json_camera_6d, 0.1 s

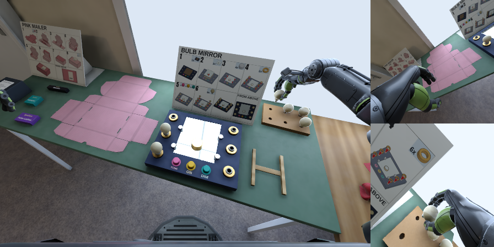R 443 -139 733, 0 62 78, 5 -78 62, 38, tips 15 20 124, 24 73 125, 6 74 125, -9 40 57, -21 40 52. L -483 -20 400, 1 61 79, -19 78 -60, 45, tips 15 -16 125, 24 -77 125, 6 -77 125, -10 -40 66, -22 -39 59. Base. Head 0 52. Camera 612, 0 -62 -79
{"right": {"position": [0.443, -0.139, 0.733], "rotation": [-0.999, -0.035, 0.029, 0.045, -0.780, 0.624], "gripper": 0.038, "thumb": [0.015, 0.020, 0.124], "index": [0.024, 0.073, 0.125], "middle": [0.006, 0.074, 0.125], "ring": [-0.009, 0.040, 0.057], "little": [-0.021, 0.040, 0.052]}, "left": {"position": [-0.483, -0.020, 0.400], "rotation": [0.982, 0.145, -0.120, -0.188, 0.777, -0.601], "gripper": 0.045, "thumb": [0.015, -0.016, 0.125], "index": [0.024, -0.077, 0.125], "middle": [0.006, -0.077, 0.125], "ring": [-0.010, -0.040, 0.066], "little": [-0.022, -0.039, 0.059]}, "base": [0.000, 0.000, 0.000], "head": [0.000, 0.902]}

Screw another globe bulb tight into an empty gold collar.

{"right": {"position": [0.432, -0.140, 0.691], "rotation": [-1.000, -0.003, 0.004, 0.005, -0.780, 0.625], "gripper": 0.023, "thumb": [0.015, 0.030, 0.122], "index": [0.023, 0.068, 0.124], "middle": [0.006, 0.068, 0.124], "ring": [-0.010, 0.041, 0.056], "little": [-0.021, 0.041, 0.051]}, "left": {"position": [-0.483, -0.019, 0.400], "rotation": [0.982, 0.145, -0.120, -0.188, 0.778, -0.600], "gripper": 0.045, "thumb": [0.015, -0.017, 0.124], "index": [0.024, -0.077, 0.125], "middle": [0.006, -0.076, 0.125], "ring": [-0.010, -0.041, 0.065], "little": [-0.021, -0.039, 0.059]}, "base": [0.000, 0.000, -0.001], "head": [0.001, 0.901]}
